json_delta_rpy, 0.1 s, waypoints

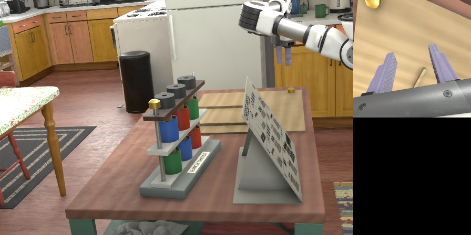R 470 -473 1029, -1 2 -100, -56 83 2, 48. Base. Camera 457 1574 1501, 22 -92 -31, -98 -20 -10

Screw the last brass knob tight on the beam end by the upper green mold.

{"arm": {"position": {"x": -12.9, "y": -35.7, "z": -15.9}, "rotation": {"roll": -0.2, "pitch": -0.2, "yaw": 3.0}}, "base": {"forward": 0.8, "left": -0.4, "turn_left": 0.0}}
